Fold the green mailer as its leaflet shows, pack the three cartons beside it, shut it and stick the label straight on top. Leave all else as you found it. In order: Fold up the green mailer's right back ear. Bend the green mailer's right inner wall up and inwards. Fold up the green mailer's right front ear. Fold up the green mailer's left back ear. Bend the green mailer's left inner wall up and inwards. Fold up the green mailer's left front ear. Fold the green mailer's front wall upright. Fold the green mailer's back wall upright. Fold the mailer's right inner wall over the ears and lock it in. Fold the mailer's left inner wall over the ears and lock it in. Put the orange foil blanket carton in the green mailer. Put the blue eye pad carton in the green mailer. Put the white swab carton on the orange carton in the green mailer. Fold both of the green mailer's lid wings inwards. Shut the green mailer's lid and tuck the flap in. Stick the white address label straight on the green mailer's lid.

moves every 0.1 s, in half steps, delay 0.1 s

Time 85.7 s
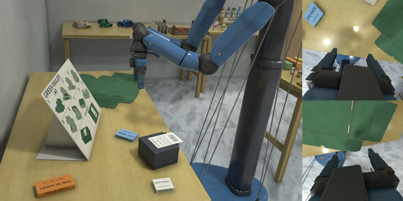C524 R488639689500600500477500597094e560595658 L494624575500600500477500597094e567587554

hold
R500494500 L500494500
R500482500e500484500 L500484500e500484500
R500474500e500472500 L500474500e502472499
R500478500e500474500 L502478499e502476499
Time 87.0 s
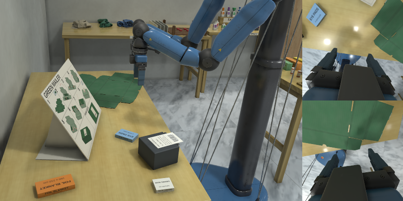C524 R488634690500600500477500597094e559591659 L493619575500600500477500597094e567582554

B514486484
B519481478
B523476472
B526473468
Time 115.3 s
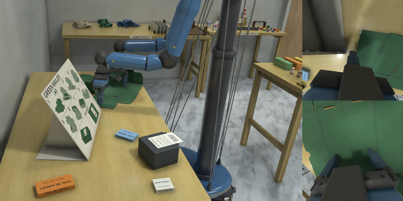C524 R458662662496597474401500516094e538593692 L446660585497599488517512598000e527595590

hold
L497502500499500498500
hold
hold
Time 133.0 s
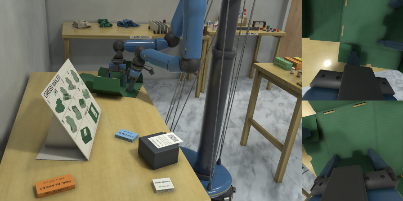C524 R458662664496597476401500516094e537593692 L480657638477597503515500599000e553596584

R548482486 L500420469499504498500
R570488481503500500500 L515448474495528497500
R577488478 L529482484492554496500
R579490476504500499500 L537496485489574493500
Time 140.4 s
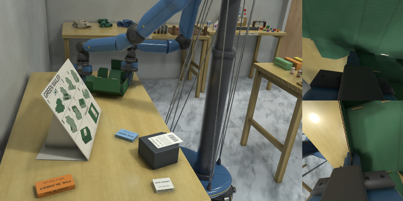C524 R476659661497598479401500515007e555597694 L414657636496600500599504485000e487572610

L522470495500500503500
L529466494501500504500
L537468495502500509500
L546472493503500513500
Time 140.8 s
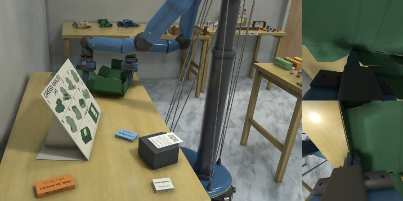C524 R477659661498598479401500513007e555597694 L420649634490599501598510485000e501583606

L553478492504500517500
L556486493502500519500
R496500501501506502500 L555494491502500519500
L551500492502500519500
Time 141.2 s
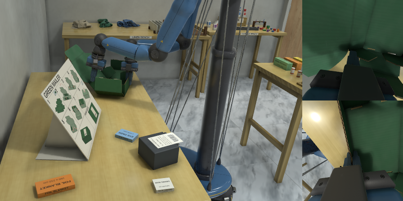C524 R477659661498598479401501512007e555597694 L431644632474596504595526486000e520592600

L549508493503500516500
L542514494502500509500
L533518493500500503500
L522516495
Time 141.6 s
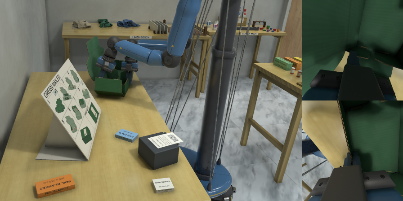C524 R477659661498598479401500513007e555597694 L440645631465594505593535486000e533596596

L516514497499500496540
L522512498499500486540
L530510496497500474540
L537510495495500468540
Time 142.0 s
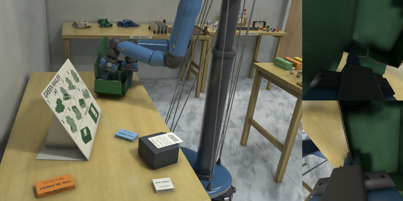C524 R477659661497598479401500513007e555597694 L445646630474597504596526486015e532596596

L537510495495500468530
L537506495495500468500
R497500500500504500523 L535506495496500470500
L522508498498500481500
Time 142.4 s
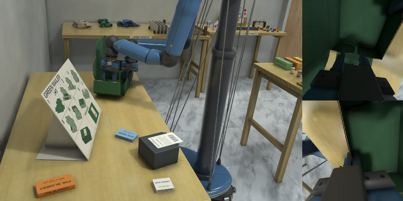C524 R477659661497598479401500513007e555597694 L452647629494600501599506485044e529595597

R496500501 L512512498
hold
hold
hold
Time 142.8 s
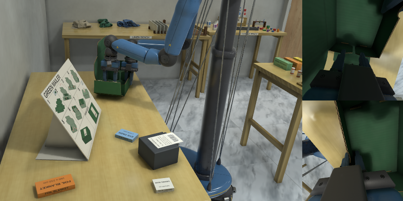C524 R476659661497598479401500514030e555596694 L453647629498600500599502485045e527594598

R500494500
R503462500
R506430508 L503512500500500497506
R517418533499508498500 L504512505
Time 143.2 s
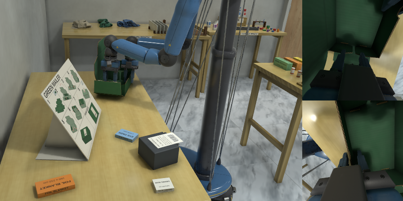C524 R477650662496598479401500515030e556597695 L453647629499600500599501485044e527594598

R528422562497522497500 L505512509
R538450590495546494500 L506512513
R543480609492568491536 L506512516
R543494615492578491500 L505516512
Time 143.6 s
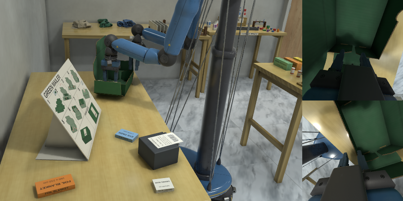C524 R484639677493597477408503540030e564597696 L454646631499600500599501485050e526594598

R541498616492580491500
R537502617492580491500
R523504613492582491500
R472508593492582491500
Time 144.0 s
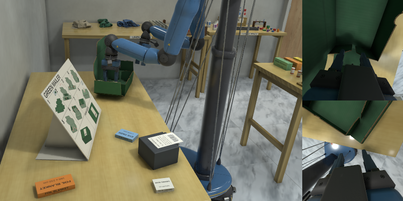C524 R493639706484596477455514588066e575596691 L454647633499600500599501485050e526594599

R421514568494580489500
R389516542494572489500
R383514518494560492500
R401510506497536497500
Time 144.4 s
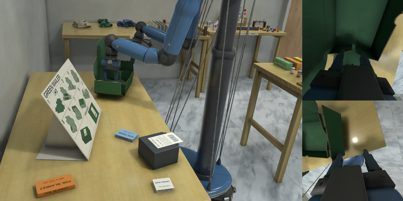C524 R474641716480596481504521598066e562597696 L454647633499600500599501485050e526594599

R432506502500512500500
R464502501
R487500500
hold
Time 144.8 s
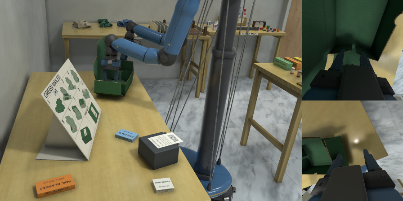C524 R462643716479596482514521597066e550596701 L454647633499600500599501485050e526594599

hold
R497516474477498503500
R492532447455496506500
R491532435448496506500
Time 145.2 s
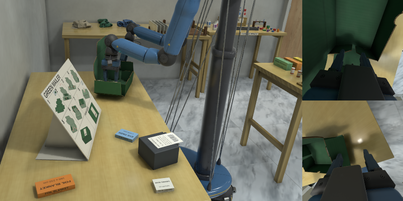C524 R462645712477593471513533594066e550596701 L454647633499600500599501485050e526594599

R491526432448498506500
R493518438461500506500
R494510443478500502497
R495496447497500500500
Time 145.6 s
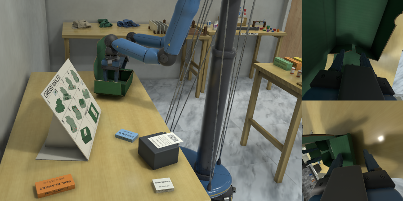C524 R460650698473577442510562578066e548596702 L454647633499600500599501485050e526594599

R493486451514500499500
R495486453533498496491
R496488457547500495487
R495498468552500494500
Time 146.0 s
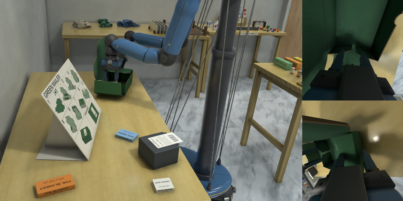C524 R459647687476586456510548587051e551596699 L454647633499600500599501485050e526594599

R495508481552500494497
R492520494547500495500
R490532500540500495496
R489540506533500496500
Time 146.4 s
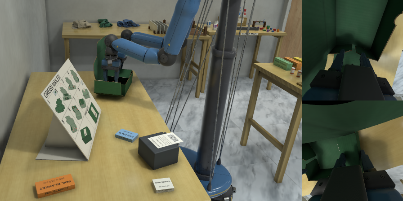C524 R458650684480598491512511599045e549596696 L454647633499600500599501485050e526594599

R489546509527500498492
R493544511519500498500
R498540510510500500492 L502514499
R500530513508500501500 L502510499
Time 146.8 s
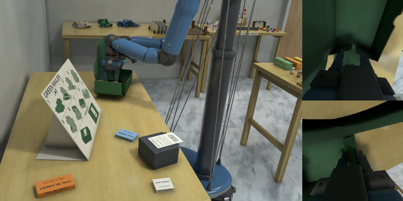C524 R456657687482598510512492599033e546595694 L454646633500600500599500485050e526594599

R499496498499500498497 L496502501
hold
L496502501
hold
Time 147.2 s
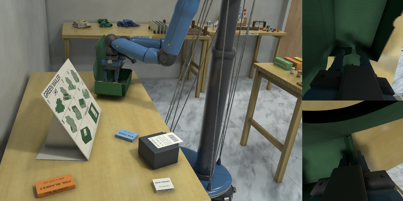C524 R456657686482598510512492599028e545595693 L454646632500600500599500485050e526594599

hold
R500508503504498499500
R498516504508494501500
R498516504508496504500
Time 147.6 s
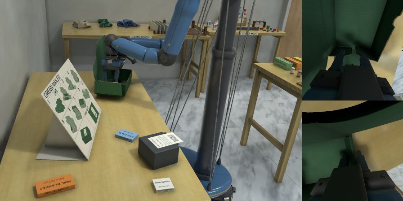C524 R456658687481598511511491599029e545595693 L454646632500600500599500485050e526594599

R499516506507498505493
R499514506505498509500
R501512507505500512490
R501508504503500513500
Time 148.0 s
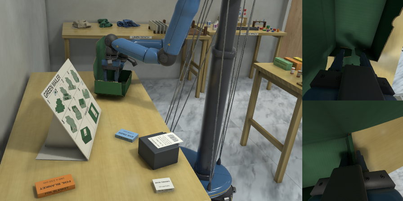C524 R455660688476596513509489599022e547595694 L454646632500600500599500485050e526594599

R501506504504498515492
R503506503506498516500
R503504503507500518500
R503504503507498521500
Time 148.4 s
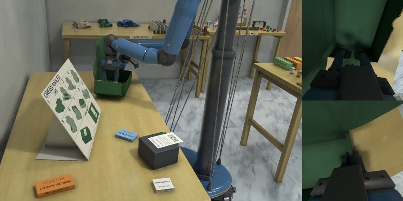C524 R455660688465593513509490599017e553596695 L454647632500600500599500485050e526594599

R500504503508498522500
R501510502509498521509
R501518502511498517500
R504524502
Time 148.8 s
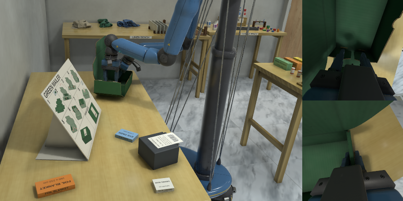C524 R455660688453587514509489599017e560597696 L454647633500600500599500485050e526594599

R505530503
R505536503
R506538501505500503506
R506536501
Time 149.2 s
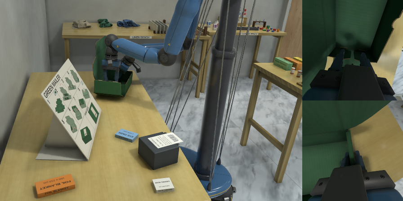C524 R455661688451586515510488599019e560597696 L454647632500600500599500485050e526594599

hold
hold
hold
hold
R508528501504502505500 L495482497501498507500
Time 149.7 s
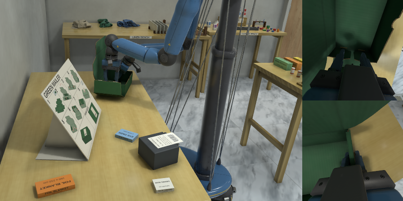C524 R455661688452586515510488599018e560597696 L454647633500600500599500485050e526594599

R513522500501506504500 L494460492504490515500
R513514500499506506500 L508444481510466515500
R509506498495504507508 L522436467517442514500
R504502499491502508500 L521444447520432515500
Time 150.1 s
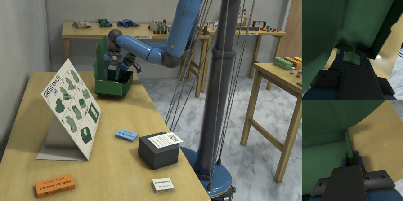C524 R456661687452587513512492599016e561597696 L455637629489599504599511504050e531595596

R503502497491500508490 L510460430521428513516
L494482417523420499500
L479498408527412486500
L471506405529410482500
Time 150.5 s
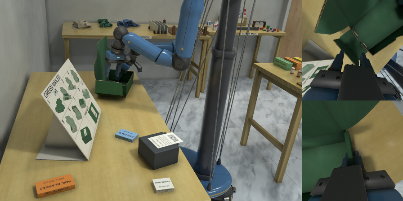C524 R456660687450586508513498599015e563597696 L455629610481597513573505568053e541597590

L471512408528410480500
R500506503503500500493 L471530423526416481500
R500506503503500500494 L470550444523430484500
L477554475512458490500
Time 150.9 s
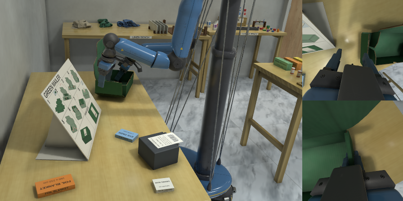C524 R456660687450586507512499599013e564597696 L449634594484596522524483595066e537596589

L485548497
L494528505
hold
hold
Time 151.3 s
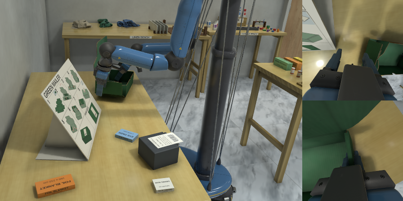C524 R456660687450586507512499599013e563597696 L446643593484596523512479597066e535596588

hold
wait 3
L498502501
hold
L498500501
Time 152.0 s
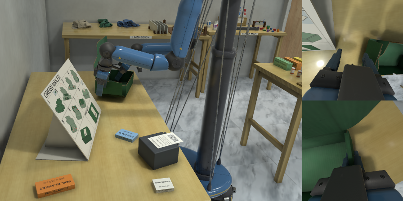C524 R456660686450586507512499599013e563597696 L446643593484596523512479597066e535596588

L498500501
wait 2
R500504503 L512514550522500498500
R500500503 L522528596546500496500
L522532599555502494500
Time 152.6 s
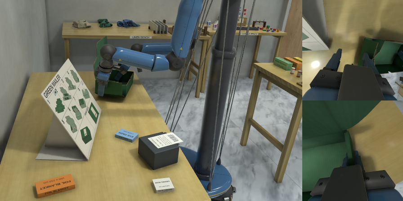C524 R456660687450586507512499599013e564597696 L449646604485591539512463592066e537596589

L516528585552502494500
L510518569539500494500
L509508558523500497497
L508496553506500501500
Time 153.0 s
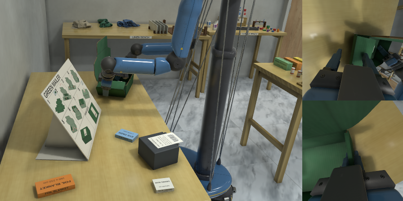C524 R456660687450586507512499599013e564597696 L451650620489576563510437577067e537596589

L508486551487500503500
L507486546467500504493
L506490542453500505488
L503498532448500506500
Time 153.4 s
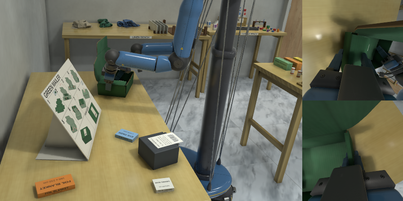C524 R457660687450586507512499599013e564597696 L453647630487588545512457589052e539597591

R498500501503502500517 L501506520448500506496
L496518508453500505500
L492532499458500506496
L489542493465500505500
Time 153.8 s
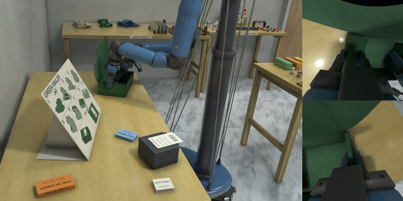C524 R456660687450586508512498599027e564597696 L453650633482598513513489599044e537596593

L488544492474500503496
R503496500499500498500 L493540488483500501500
R504486499495502497500 L497532487488500502494
R506464498496502495500 L498522488490500503500
